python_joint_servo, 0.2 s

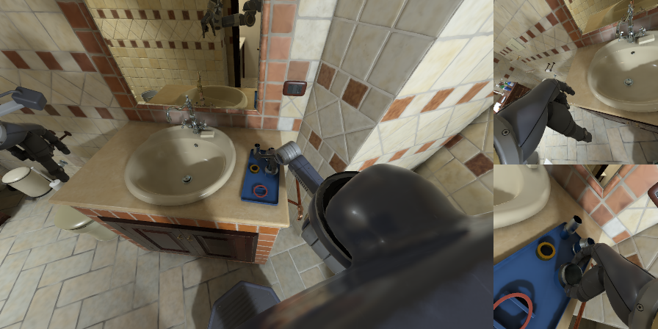R joints 90 38 -79 98 21 -70 29, 458 -442 65, 0 0 -100, 85 -52 0, 46, tips 15 16 124, 24 77 125, 6 76 125, -9 41 58, -21 40 53. L joints 35 88 -55 87 60 -97 41, 573 166 376, 0 -4 -100, -100 1 0, 62, tips 15 7 124, 15 -97 125, 6 -44 74, -10 -40 66, -21 -39 60. Torso joints 709. Base. Head -35 48. Camera 99 -46 670, 55 -38 -75, -57 -82 0
right.servo_j([1.567, 0.660, -1.386, 1.708, 0.359, -1.219, 0.514])
right.gripper.move(0.046)
right.move_thumb(0.015, 0.016, 0.124)
right.move_index(0.024, 0.077, 0.125)
right.move_middle(0.006, 0.076, 0.125)
right.move_ring(-0.009, 0.041, 0.058)
right.move_little(-0.021, 0.040, 0.053)
left.servo_j([0.607, 1.542, -0.958, 1.524, 1.042, -1.693, 0.722])
left.gripper.move(0.062)
left.move_thumb(0.015, 0.007, 0.124)
left.move_index(0.015, -0.097, 0.125)
left.move_middle(0.006, -0.044, 0.074)
left.move_ring(-0.010, -0.040, 0.066)
left.move_little(-0.021, -0.039, 0.060)
torso.move(0.709)
base.move(0.000, 0.000, 0.000)
head.move(-0.604, 0.840)

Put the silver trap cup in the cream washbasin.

right.servo_j([1.538, 0.666, -1.395, 1.787, 0.336, -1.300, 0.579])
right.gripper.move(0.031)
right.move_thumb(0.016, 0.028, 0.122)
right.move_index(0.023, 0.071, 0.124)
right.move_middle(0.006, 0.070, 0.123)
right.move_ring(-0.010, 0.042, 0.057)
right.move_little(-0.021, 0.041, 0.051)
left.servo_j([0.638, 1.389, -0.953, 1.636, 1.030, -1.617, 0.798])
left.gripper.move(0.053)
left.move_thumb(0.015, 0.002, 0.125)
left.move_index(0.015, -0.088, 0.126)
left.move_ring(-0.010, -0.040, 0.065)
